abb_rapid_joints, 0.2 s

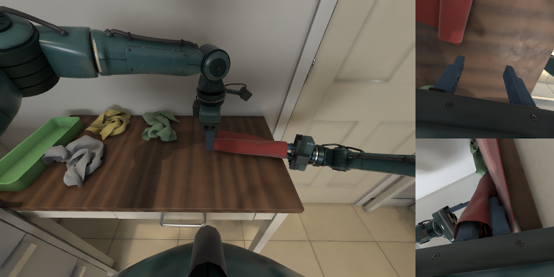R joints 84 57 -125 81 30 58 144, 508 -211 879, 29 95 -6, -20 0 -98, 18. L joints 109 9 -107 83 111 -79 -26, 472 -9 960, 1 0 -100, -100 8 -1, 60. Torso joints 343. Base. Head 0 42. Camera 113 0 1278, 74 0 -67, 0 -100 0
T_ROB_R: MoveAbsJ [83.6,57.3,-125.3,80.6,29.8,58.0,143.7], vmax, fine, tool0;
T_ROB_R: g_MoveTo 17.7;
T_ROB_L: MoveAbsJ [109.5,9.3,-107.2,82.5,110.9,-79.1,-26.5], vmax, fine, tool0;
T_ROB_L: g_MoveTo 60.0;
Set_torso [343.5];
Set_base [0.0,0.0,0.0];
Set_head [0.0,41.9];

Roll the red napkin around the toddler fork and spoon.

T_ROB_R: MoveAbsJ [84.1,56.4,-126.5,79.5,31.1,59.1,152.2], vmax, fine, tool0;
T_ROB_R: g_MoveTo 12.0;
T_ROB_L: g_MoveTo 60.6;
Set_base [0.1,0.2,0.0];
